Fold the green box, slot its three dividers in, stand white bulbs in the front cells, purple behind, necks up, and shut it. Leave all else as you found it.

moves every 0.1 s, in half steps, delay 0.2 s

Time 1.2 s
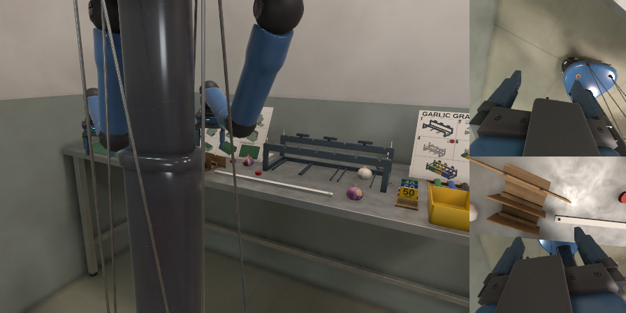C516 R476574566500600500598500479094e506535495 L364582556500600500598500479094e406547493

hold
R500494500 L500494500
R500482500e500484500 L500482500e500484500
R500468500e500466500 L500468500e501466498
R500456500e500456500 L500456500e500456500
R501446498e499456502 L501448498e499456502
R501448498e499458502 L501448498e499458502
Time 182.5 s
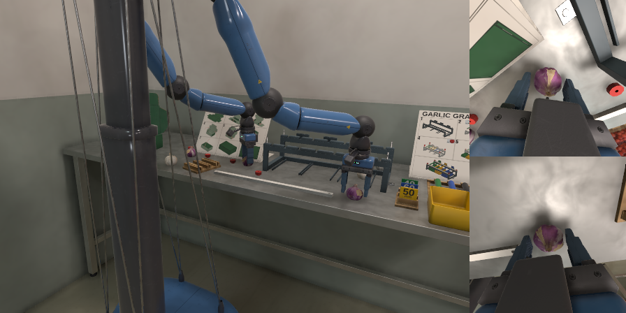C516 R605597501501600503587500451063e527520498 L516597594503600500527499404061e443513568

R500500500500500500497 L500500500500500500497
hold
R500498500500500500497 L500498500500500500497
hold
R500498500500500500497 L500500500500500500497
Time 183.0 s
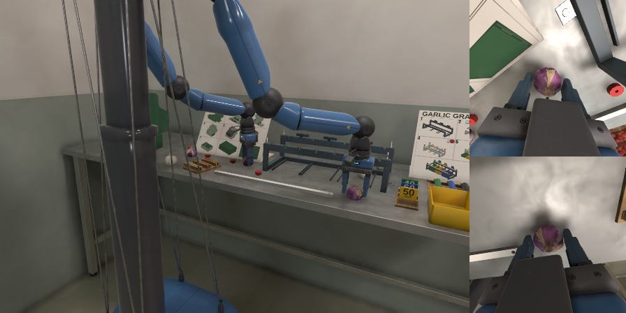C516 R605597501501600503587500451054e527520498 L517597594503600500527499404052e443513568

hold
R500500500502500499497 L500500500500500500497
hold
hold
L500500500502500499497
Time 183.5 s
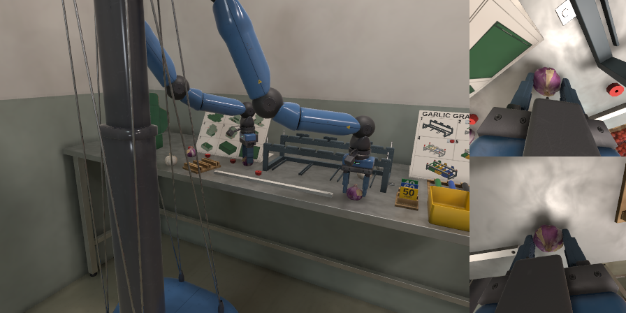C516 R605597501502600504587500451052e527520498 L517597594503600500527499404050e443513568

hold
hold
R500470500 L500472500
R498440501497500499500 L497442499
R491424505497498499500 L491426501500502500500
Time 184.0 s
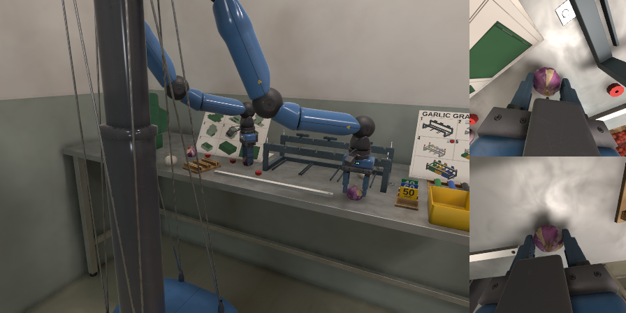C516 R606593501502600503587500451052e526520498 L517593594504600501527500404050e442514567

R482422513499492498500 L481426499501506502500
R461434529501482497500 L455442498503512501500
R438452549501472495500 L427460498504518500500
R421460566502462492500 L401472497507526500500
R409462575502456492500 L385476497507530500500
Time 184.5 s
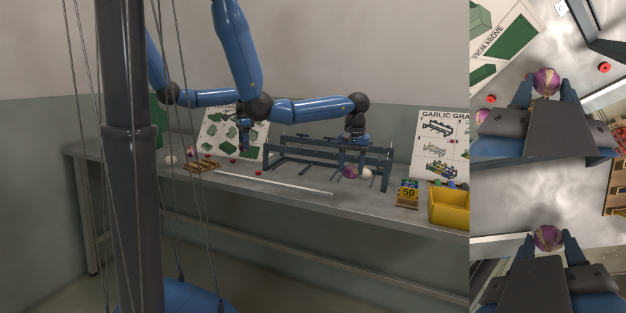C516 R598577507504600503593497463052e515524499 L507578594504600503519502402050e430520563

R406464577502454492500 L378478496507530500500
R406464577504454491500 L377478495509530499500
R409464578504454491500 L378480496509532499500
R409466578502456492500 L380480495509532499500
R407466579502456492500 L380478495509532499500
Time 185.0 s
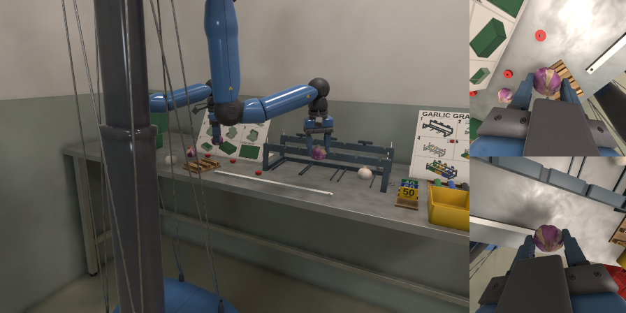C516 R572566528511599508599488504052e492527498 L475572593507599509490510401050e401527552

R406464577504454491500 L380478495509532499500
R402466575504452491500 L380480495508530502500
R398472568502452492500 L382480496508530502500
R391486544500448493500 L387478496509530499500
R385502517500446496500 L400480495509526499500
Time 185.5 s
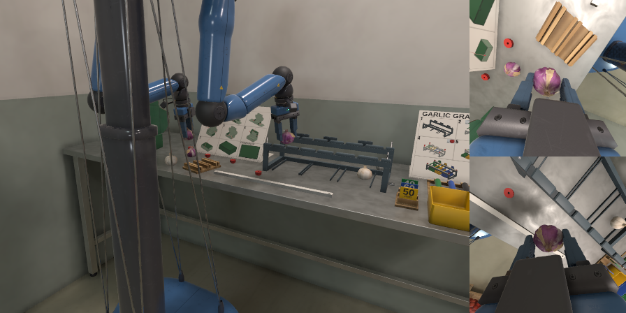C516 R546557549515598516587479545052e482526488 L442565591511598514462517409050e376522532

R384520491499446498500 L441490497505516501500
R386530471497448499500 L481498499
R402530466497456502500
R424526472497466502500
R459516484498480501500
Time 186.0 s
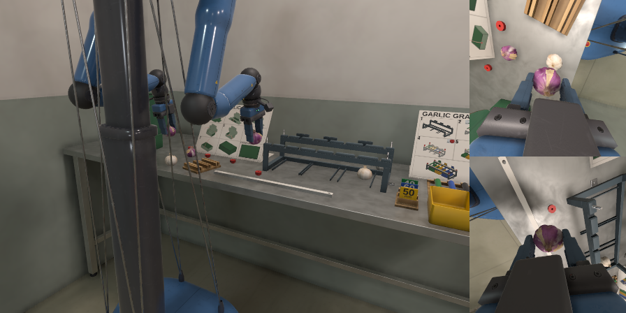C516 R516561546510598519556479580052e475519464 L429563591513598516451521415050e373517518

R486506496
hold
hold
hold
hold
B500502500
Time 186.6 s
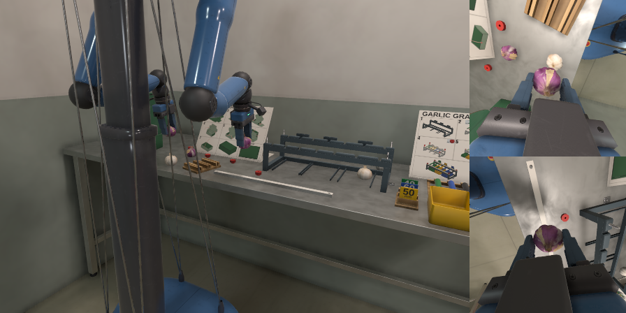C516 R511563544508598519549480585052e476517459 L429563591513598516451520415050e373517518

B500505500
B499510501
B499515502
B499521502
B498526502
B498530502
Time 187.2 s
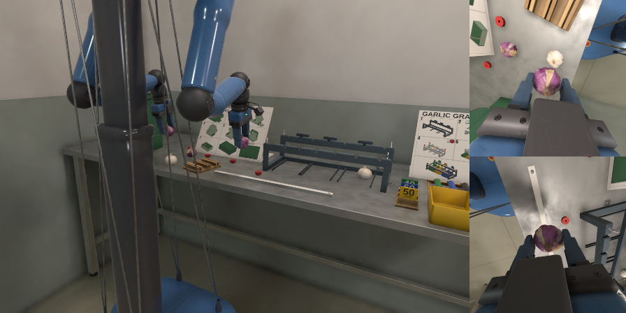C516 R506564546507598519549480585052e471517462 L424563593512598516451520415050e368517521

B498534503
B497538503
B497542504
B497545504
B497547504
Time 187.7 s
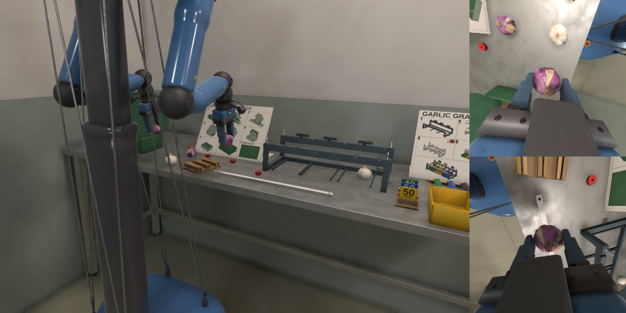C516 R489563555507598519548480585052e453517471 L406563601512598516452520415050e350517529

B496550504
B497552505
B497553505
B496554505
B496554505
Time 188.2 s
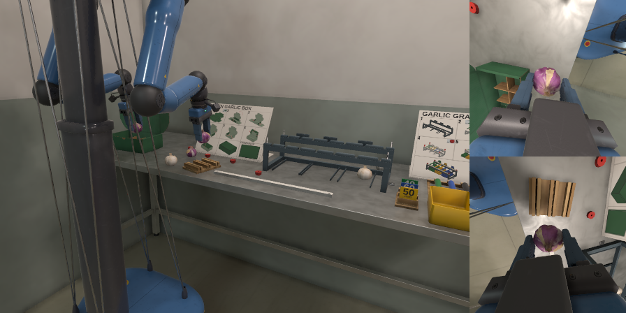C516 R463563568507598519546480586052e429517484 L380563612512598517453520414050e324517539

B496554505
B497553504
B497553504
B497551504
B496548505
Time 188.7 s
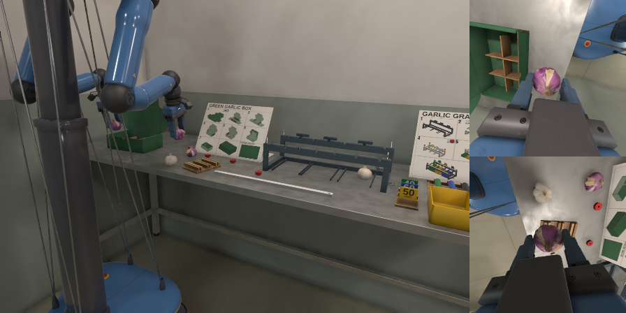C516 R435563581507598519545480587052e403517496 L351563624512598517455520413050e297517550

B497545504
L501498497 B497543504
B497540503
B497535503
B498531503
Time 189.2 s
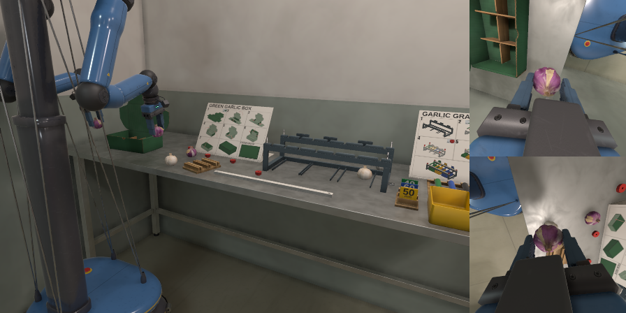C516 R411563593506598519543480588052e380517507 L326563634512598517456520412050e274517559

B499527503
B499522502
B499517501
B499512501
B499507501
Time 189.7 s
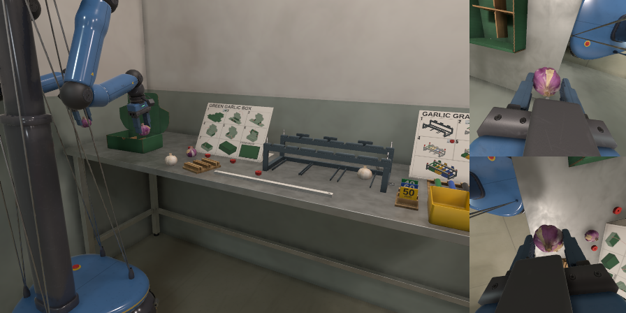C516 R396563599506598519542480588052e368517512 L311563640512598517457520412050e261517564

hold
hold
hold
hold
hold
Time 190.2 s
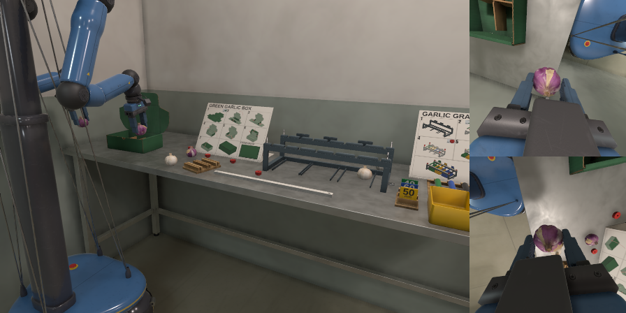C516 R394563600506598520542480588052e366517513 L309563640512598517457520412050e259517564

hold
hold
hold
hold
R495504540498500501500 L532504529498500501500
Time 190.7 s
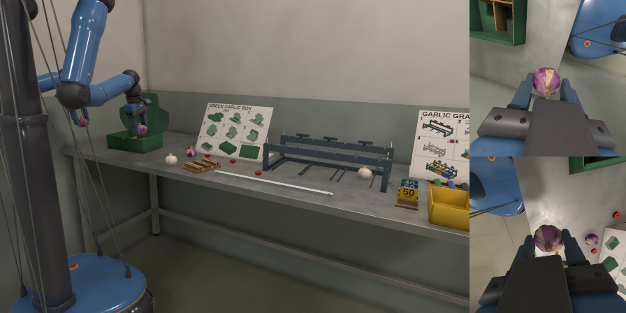C516 R394563600506598520542480588052e366517513 L308563641512598517457520412050e259517564

R489510583 L562512561496500502500
R488514610496500502500 L579516582496500502500
R488514619495500503500 L584518588496498502500
R485512618 L586518587495498503500
R483512612497498504500 L584516584
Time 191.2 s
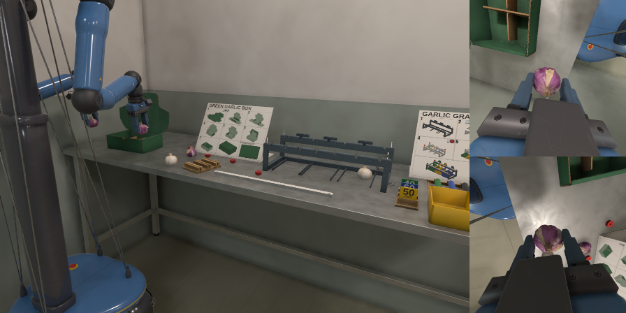C516 R391566618505598517543482589052e376525534 L322566654510598515457518411050e271525585

R482512611 L585512581496500500500
R484510612499500503500 L583514580496500500500
R485512613497500504500 L573518574
R484514612 L560524560498500501500
R488518590498500501500 L538542537
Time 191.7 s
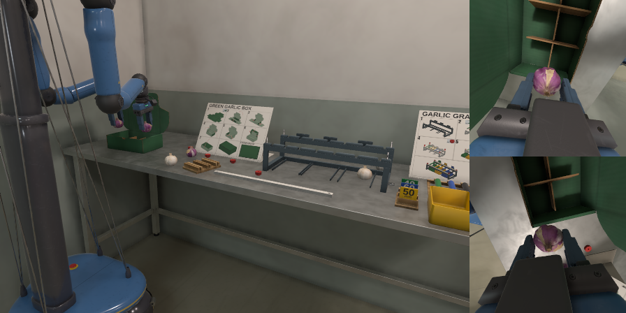C516 R387569650503599514542486589052e380526566 L345570677508599510458513410050e292525612

R492526566 L517560516
R495546536 L502566504
R498562510 L498562496
R501564497 L497552495
R501556497 L498542496
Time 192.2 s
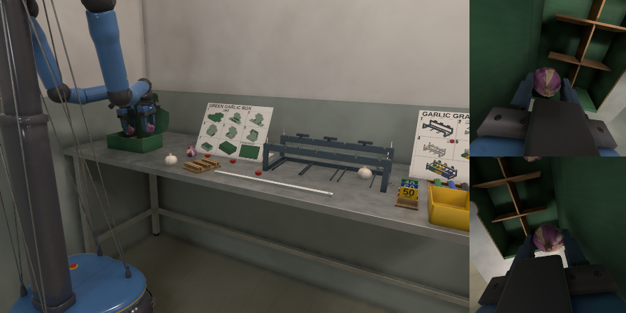C516 R385579669502599512542488590052e380522582 L352585685508599509458512410050e297524617

R501546497 L499534498
R499540498 L499528498
R499534498 L499516498
R499526498
R499514498
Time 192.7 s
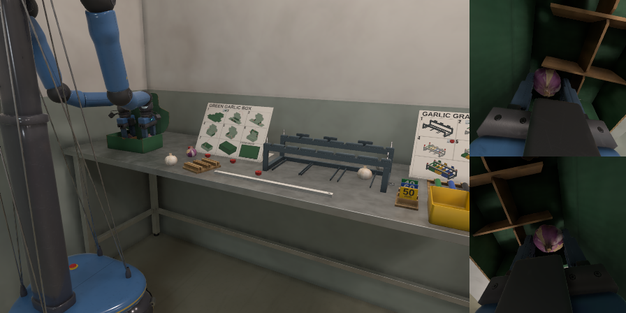C516 R385594669502599513542488590052e380522582 L352595684508599510458512410050e297523617

hold
hold
hold
R500498500500500500505 L500500500500500500505
hold
hold
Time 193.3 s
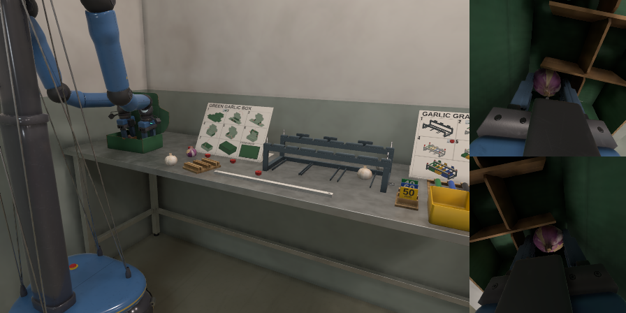C516 R385595668502599513542487590052e380522582 L352595684508599510458512410050e297523617

hold
hold
hold
R500496500 L500496500
R500474500 L500474500
